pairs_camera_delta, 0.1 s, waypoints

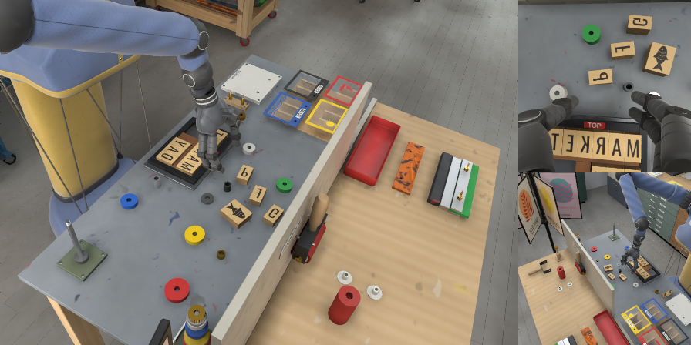R -94 -55 1200, 22 72 66, -47 67 -57, 88, tips 0 -56 177, 15 54 179, -15 54 178. Base. Camera 938, 11 -67 -73

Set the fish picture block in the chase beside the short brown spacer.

position x=+7 y=+18 z=-20 rotation rx=+2.5 ry=+12.3 rz=+11.2 grip=+1 thumb thumb_x=+0 thumb_y=+0 thumb_z=+0 index index_x=+0 index_y=+0 index_z=+0 middle middle_x=+0 middle_y=+0 middle_z=+0 | base forward=+0 left=+1 turn_left=+0.0
